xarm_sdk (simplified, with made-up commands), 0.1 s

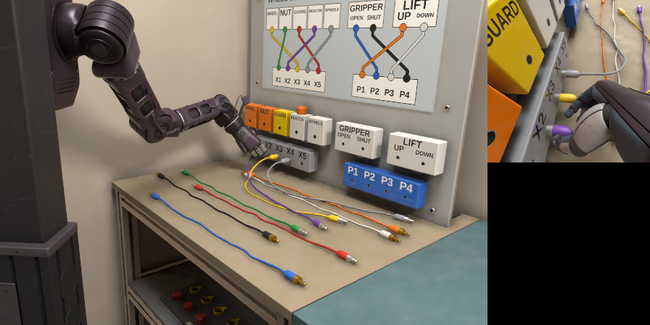R 556 -457 68, 64 -43 -64, -75 -54 -39, 17, tips 12 19 104, 12 60 105, 6 37 63, -8 33 56, -18 32 50. Base. Camera -761 -495 408, 96 7 -28, 8 -100 1
arm.set_servo_cartesian([556.3, -456.7, 67.9, -149.0, -41.5, -75.9])
arm.set_gripper_position(181)
arm.move_thumb(12.4, 18.6, 104.3)
arm.move_index(12.5, 59.9, 105.2)
arm.move_middle(5.7, 36.9, 62.7)
arm.move_ring(-8.3, 33.4, 55.7)
arm.move_little(-18.1, 32.5, 50.2)
base.move(0.0, 0.0, 0.0)

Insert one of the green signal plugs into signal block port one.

arm.set_servo_cartesian([541.7, -449.3, 98.1, -148.9, -47.5, -67.0])
arm.set_gripper_position(184)
arm.move_thumb(12.6, 18.4, 104.4)
arm.move_index(12.5, 59.6, 105.2)
arm.move_middle(5.7, 37.0, 62.9)
arm.move_little(-17.7, 32.6, 49.5)
